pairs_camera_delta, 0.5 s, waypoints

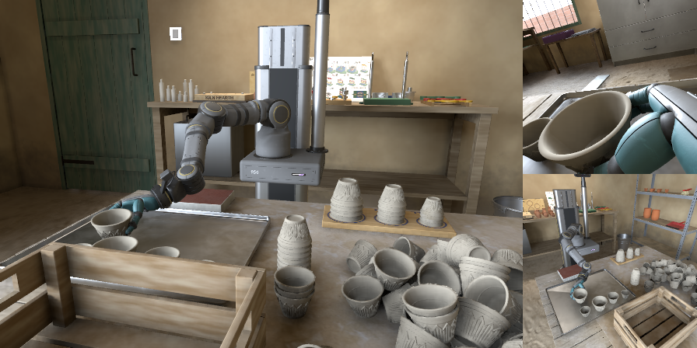R -339 125 840, -28 69 -67, -95 -8 31, 60, tips 12 3 105, 18 77 105, 3 74 105. Base. Camera 379, 0 -97 -25

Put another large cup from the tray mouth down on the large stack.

position x=+120 y=-23 z=+47 rotation rx=+40.6 ry=-9.7 rz=-11.5 grip=-15 thumb thumb_x=+1 thumb_y=+15 thumb_z=+0 index index_x=+0 index_y=-10 index_z=+0 middle middle_x=+0 middle_y=-4 middle_z=+0 | base forward=+0 left=+0 turn_left=+0.0
